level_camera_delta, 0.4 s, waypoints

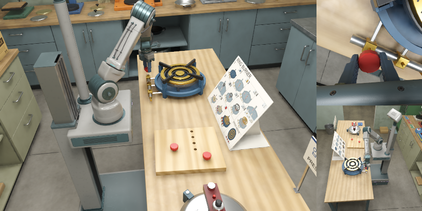R -109 825 1477, 0 100 0, 58 0 -82, 35. Base. Camera 922, -3 60 80, 100 5 0

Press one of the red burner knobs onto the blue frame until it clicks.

R500528500500499500490 B500500500
